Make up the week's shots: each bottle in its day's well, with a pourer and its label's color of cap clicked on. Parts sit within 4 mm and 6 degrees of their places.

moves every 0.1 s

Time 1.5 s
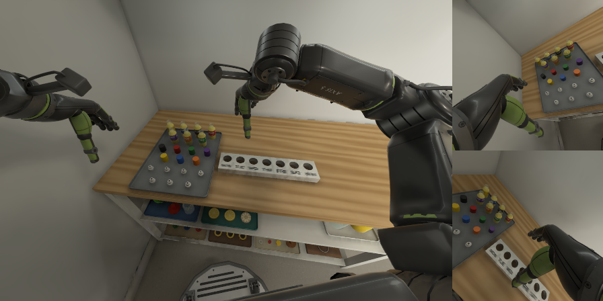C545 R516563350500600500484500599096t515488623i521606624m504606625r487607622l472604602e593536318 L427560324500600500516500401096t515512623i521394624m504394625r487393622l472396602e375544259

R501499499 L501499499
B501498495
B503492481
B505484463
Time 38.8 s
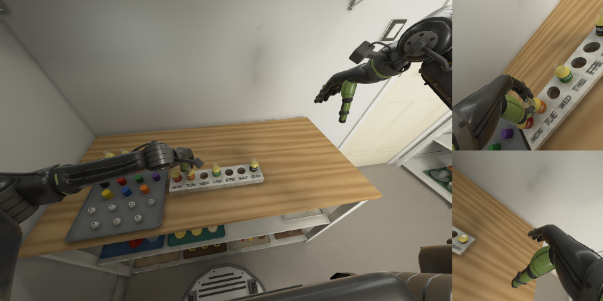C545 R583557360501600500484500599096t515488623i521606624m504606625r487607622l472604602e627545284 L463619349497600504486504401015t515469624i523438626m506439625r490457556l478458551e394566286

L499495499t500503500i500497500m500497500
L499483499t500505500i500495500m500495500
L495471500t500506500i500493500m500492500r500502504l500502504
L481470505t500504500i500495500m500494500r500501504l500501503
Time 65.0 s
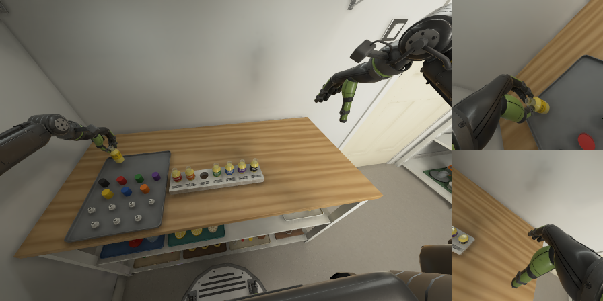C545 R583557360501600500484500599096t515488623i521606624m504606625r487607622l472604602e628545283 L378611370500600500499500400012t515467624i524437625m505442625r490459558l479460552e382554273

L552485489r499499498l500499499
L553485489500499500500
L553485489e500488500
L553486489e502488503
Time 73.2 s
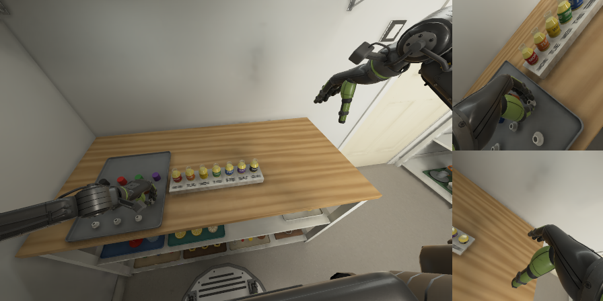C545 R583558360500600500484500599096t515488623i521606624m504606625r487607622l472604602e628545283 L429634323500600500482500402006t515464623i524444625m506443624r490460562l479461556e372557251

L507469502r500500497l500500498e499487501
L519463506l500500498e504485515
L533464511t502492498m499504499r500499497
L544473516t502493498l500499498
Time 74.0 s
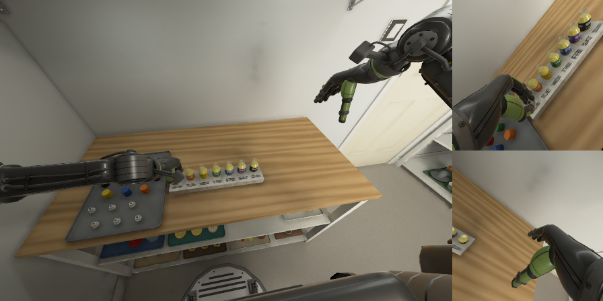C545 R583557360500600500484500599096t515488623i521606624m504606625r487607622l472604602e628545283 L456615333500600500481500402005t515464624i524444626m506444624r490459557l479460552e386549279

L553491517
L552491518t502493499e545498539
L552491518500500499500t502492498i498505499e546495534
L552490518m500502499r500499499e548495530
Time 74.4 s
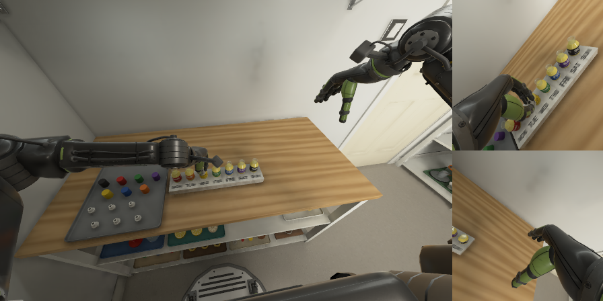C545 R583557360500600500484500599096t515488623i521606624m504606625r487607622l472604602e627545283 L482611342500600500481499402005t515463624i524444625m506444624r490458557l478459552e405548297

L552490517i498506498l500499499
L551490517t501495498
L551493517t501496499i499505498m500501500
L551491518r500500501l501501501e554498514
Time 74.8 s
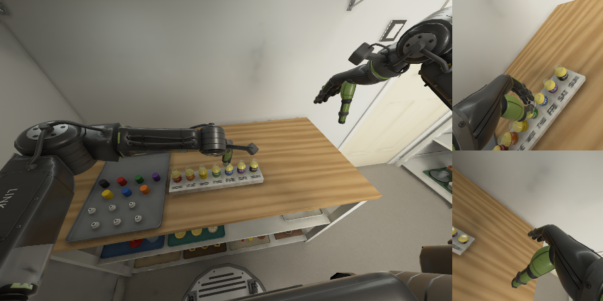C545 R583558360500600500484500599096t515488623i521606624m504606625r487607622l472604602e627545283 L504608351500600499481499402005t515464624i524444625m506444624r490457556l478458551e427549307

L552491517t502494498m500501500e555498510
L551490517e553510506
L548492516e552514503
L533504512t501495499e538518499
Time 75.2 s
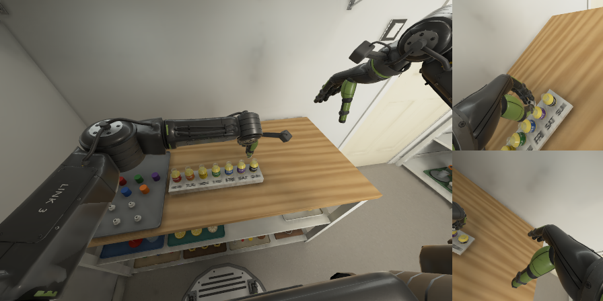C545 R583557360500600500484500599096t515488623i521606624m504606625r487607622l472604602e627545283 L527604359500600499481499402005t515464624i524444626m506444624r490458558l479459552e449550310

L518512507t501493498i499506498m500502499e524522498
L506510502r500500499
L500503500l500499499
Lt501496499i499504499m500501500
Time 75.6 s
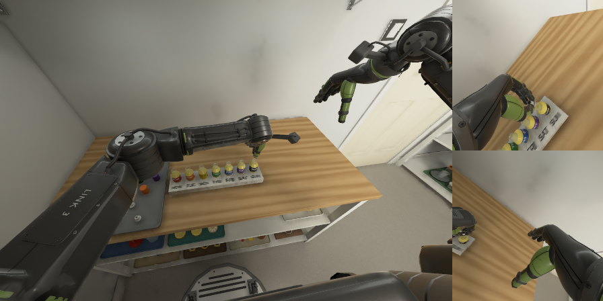C545 R583558360500600500484500599096t515488623i521606624m504606625r487607622l472604602e627545283 L532608361500600500481500402004t515464624i524444625m506444624r490458557l478459552e455556309

Lr500500501l500500501
Lt502497499
L499503498r500501502l501501502
L499508498r500501502l501501502
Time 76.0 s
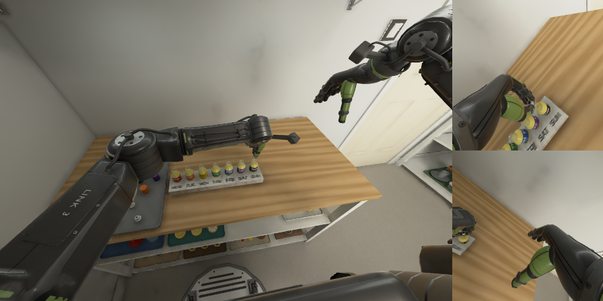C545 R583558360500600500484500599096t515488623i521606624m504606625r487607622l472604602e627545283 L532608361500600500481500402005t515464624i524444626m506444625r490458558l478459553e455557309

L499510498m501500500
L499509499t501496499
L499509499
L499508498
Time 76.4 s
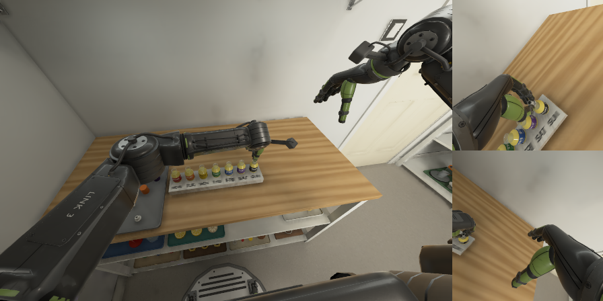C545 R583558360500600500484500599096t515488623i521606624m504606625r487607622l472604602e627545283 L532614361500600500481500402005t515465624i524444626m507444625r490459560l479460554e455560309

L499508498
L499510498e502512498
L499510498e503514498
Lt500494498m499501500e503512498
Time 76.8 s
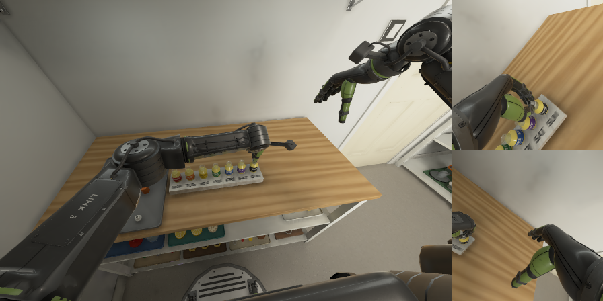C544 R583557360500600501484500599096t515488623i521606624m504606625r487607622l472604602e627545284 L532615362500600501481501402005t515465624i524445625m507445624r490459560l479460554e456562309

L499503498t501491498i499504499r500499499l500500499
L499497498t501490498m500502500r500499498l500499498
L499494498t501489497i499505498r500499497
L499492498t501491498l500499498
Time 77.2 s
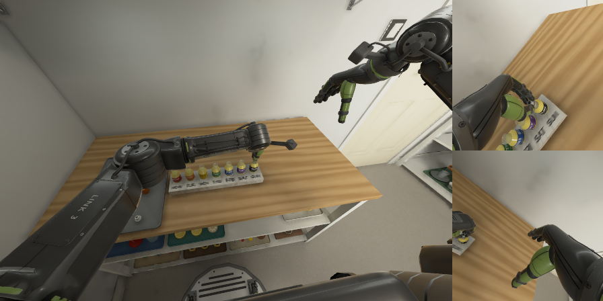C545 R583558360500600500484500599096t515488623i521606624m504606625r487607622l472604602e627545283 L532614361500600500481500402004t515464624i524445626m506444625r490458558l478459553e455563308

L499492498t501497499i499503499m500501500
Lr500500501l500500501
Lt501497499r500501502l501501502
Lt501498499i499503499m500500499r500501503l501501503
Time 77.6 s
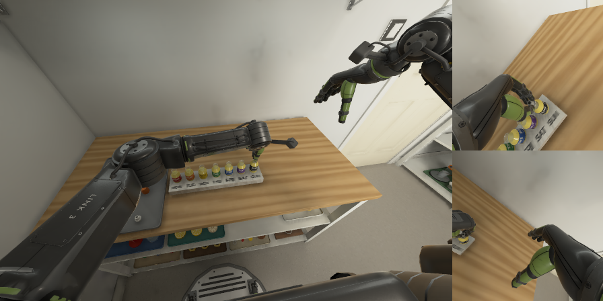C545 R583558360500600500484500599096t515488623i521606624m504606625r487607622l472604602e627545283 L532613361500600500481500402006t515465624i524444626m506444625r490458558l478459553e455562309

L499499499i500502499r500501503l501501503
L499501499t500499500m500499500r500501503l500501503
L499503499i500501500
L499503499t500499500r500500499l500500499
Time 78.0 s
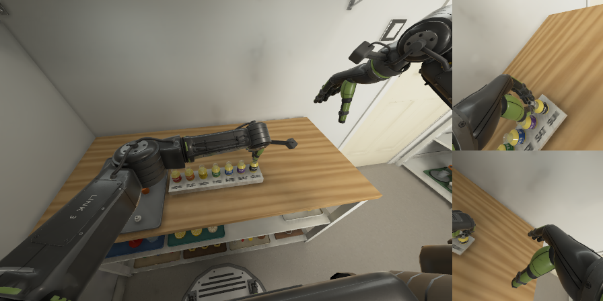C545 R583558360500600500484500599096t515488623i521606624m504606625r487607622l472604602e627545283 L532614361500600500481500402007t515466625i524444626m506443625r490459562l479460556e455563308

Lt500501500i499499500
Lt500503500i500497500m500497500
L498495498t500505500i500495500m500495500
L493486496t500506500i500489500m500492500r500500502l500500502
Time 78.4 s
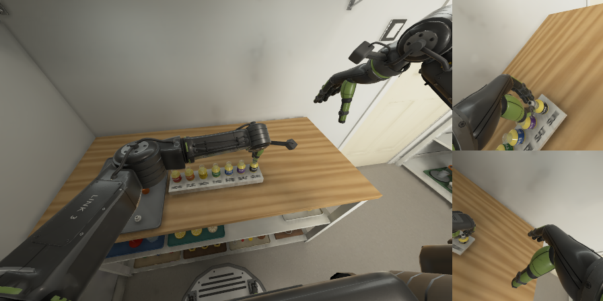C545 R583558360500600500484500599096t515488623i521606624m504606625r487607622l472604602e627545283 L532614361500600500481500402012t515468625i524442626m506441625r490459560l479460555e455563308

L486478493t500504499i500492499r500501503
L471485486t500502500i500495500l500500503
L458496480r500501503e457498500
L452504478i500501500l500500502e451502496
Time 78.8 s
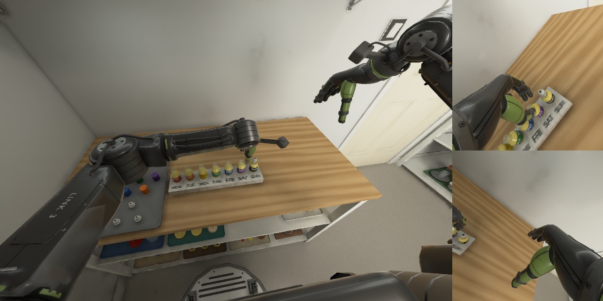C545 R583558360500600500484500599096t515488623i521606624m504606625r487607622l472604602e627545283 L520608356500600501481501402023t515472624i524434626m506435625r490460563l478460557e442560309

L451506477r500500502e451505492
L452508476e453504489
L452508476r500499501l501501501
L452508476
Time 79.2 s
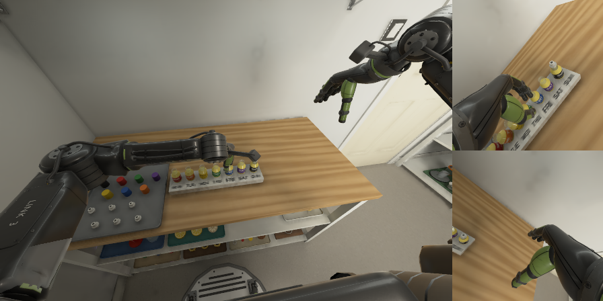C545 R583557360500600500484500599096t515488623i521606624m504606625r487607622l472604602e627545283 L500611346500600501481501402022t515472625i524435625m506435625r490460565l478460559e421562304

L451509476
L451508476e456501475
L451508477e456499471
L451508477e456500466
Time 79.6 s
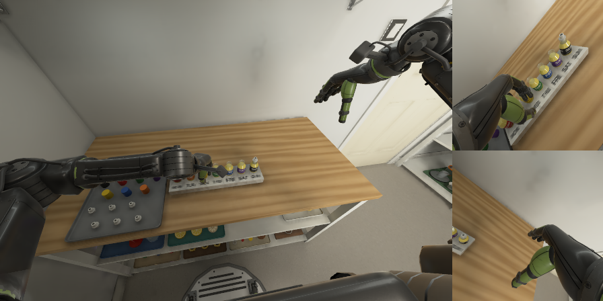C545 R583557360500600500484500599096t515488623i521606624m504606625r487607622l472604602e627545283 L482615337500600501481501402022t515472625i524435625m506435625r490460566l479461559e400563292

L452508476e460500463
L452507476e462498459
L452507477e463496454
L451508477e466495449
